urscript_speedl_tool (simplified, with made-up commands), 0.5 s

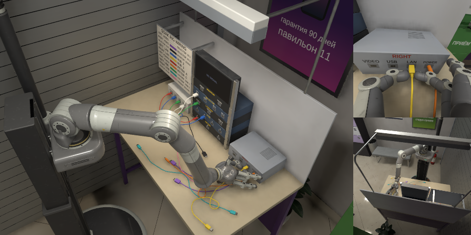R 336 1296 989, 80 38 45, 50 -3 -86, 10, tips 0 -18 158, 30 94 177, 0 15 160, -30 94 177. Camera 1338, 0 69 73, 100 0 0

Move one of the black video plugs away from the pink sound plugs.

speedl(in_tool([0.039, -0.016, -0.095, 0.09, -0.06, -0.04]), a=5)
rq_move(214)
set_thumb([0.000, -0.010, 0.000])
set_index([0.000, 0.047, -0.028])
set_middle([0.000, 0.012, 0.000])
set_ring([0.000, 0.055, -0.034])
